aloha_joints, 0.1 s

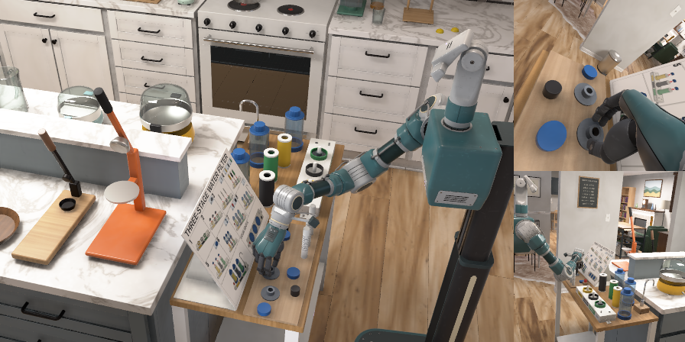R joints 37 5 -49 84 39 -68 -14, 522 157 894, 1 1 -100, 45 89 1, 28, tips 15 25 124, 24 67 125, 7 67 126, -10 40 66, -21 40 59. Torso joints 789. Base. Camera 415 1377 2185, 10 -79 -60, -99 -14 2
[0.640, 0.081, -0.857, 1.460, 0.685, -1.185, -0.245, 0.29, 0.015, 0.025, 0.124, 0.024, 0.067, 0.125, 0.007, 0.067, 0.126, -0.010, 0.040, 0.066, -0.021, 0.040, 0.059, 0.789, 0.000, 0.000, 0.000]

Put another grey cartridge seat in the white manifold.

[0.636, 0.083, -0.858, 1.457, 0.684, -1.177, -0.250, 0.21, 0.015, 0.027, 0.124, 0.024, 0.062, 0.125, 0.007, 0.061, 0.126, -0.010, 0.040, 0.066, -0.021, 0.040, 0.059, 0.789, 0.000, 0.000, 0.000]
